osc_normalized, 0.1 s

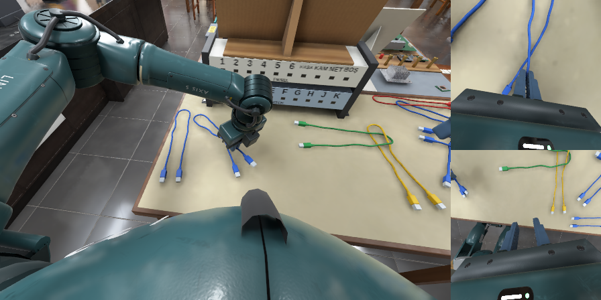R 354 -303 258, 16 6 -98, 33 -94 0, 30. L 454 34 37, 18 18 -97, 71 -71 0, 4. Base. Head 8 52. Camera 104 11 466, 61 9 -79, 14 -99 0

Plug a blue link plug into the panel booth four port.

[0.000, 0.000, 0.000, 0.000, 0.000, 0.000, 0.45, 0.025, -0.030, -0.036, 0.002, -0.003, 0.039, 1.00, 0.000, 0.000, 0.000, 0.000, 0.000]
